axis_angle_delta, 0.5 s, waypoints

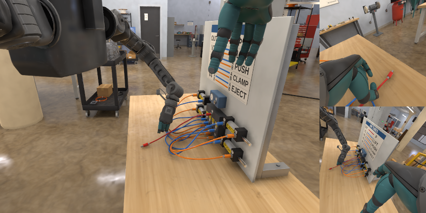R 512 -244 513, -17 7 -98, 39 92 0, 96, tips 15 -12 123, 21 106 124, 4 106 125, -13 107 122. L 272 218 80, -28 3 -96, -11 99 6, 9, tips 17 -30 107, 18 -65 108, 6 -43 74, -10 -41 66. Base. Camera 478 -629 575, -22 90 -38, 97 24 0

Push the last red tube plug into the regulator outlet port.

right position: 0.0 0.0 0.0; thumb: 0.0 0.0 0.0
left position: -3.7 -2.0 -3.3; rotation: -0.11 -0.04 0.99 29.7; thumb: 0.0 0.0 0.0; index: 0.0 0.0 0.0; middle: 0.0 0.0 0.0; ring: 0.0 0.0 -0.1
